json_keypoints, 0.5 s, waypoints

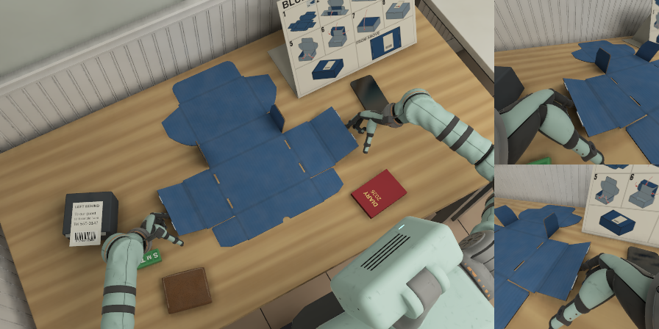R 519 -274 41, -25 63 -73, 95 2 -31, 61, tips 13 -11 103, 13 89 104, 5 37 62. L 525 273 40, -26 -63 -73, -95 4 31, 59, tips 13 11 103, 13 -86 105, 5 -37 62. Base. Camera 80 271 1323, 37 -18 -91, -47 -88 -2
{"right": {"points": [549.2, -349.9, 129.2, 480.9, -274.7, 53.6, 558.0, -273.3, 28.7], "thumb": [12.8, -10.6, 103.2], "index": [12.6, 89.3, 103.7], "middle": [5.3, 36.7, 62.3]}, "left": {"points": [555.7, 348.6, 128.0, 487.0, 274.5, 52.2, 562.4, 271.7, 28.0], "thumb": [12.7, 10.6, 103.2], "index": [12.7, -85.8, 104.9], "middle": [5.3, -36.6, 62.3]}, "base": [0.0, 0.0, 0.000]}

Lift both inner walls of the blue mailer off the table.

{"right": {"points": [552.1, -304.3, 213.9, 484.3, -234.4, 132.9, 561.5, -235.0, 108.3], "thumb": [12.6, -10.3, 103.3], "index": [12.9, 89.6, 103.7], "middle": [5.4, 36.2, 62.7]}, "left": {"points": [559.0, 302.4, 213.7, 489.0, 234.1, 133.0, 566.8, 233.3, 107.6], "thumb": [12.7, 10.3, 103.3], "index": [12.7, -90.8, 102.9], "middle": [5.4, -36.1, 62.7]}, "base": [-0.1, -0.2, 0.000]}
